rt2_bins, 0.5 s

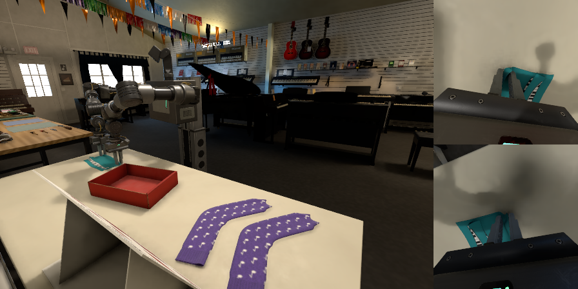R 496 -147 814, 3 0 -100, -99 -10 -3, 15. L 478 77 814, 3 0 -100, 99 12 3, 14. Base. Camera 836 1248 1254, -67 -68 -30, -71 71 -2

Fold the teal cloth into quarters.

0 132 128 128 128 127 128 238 132 128 129 128 127 128 236 128 128 128
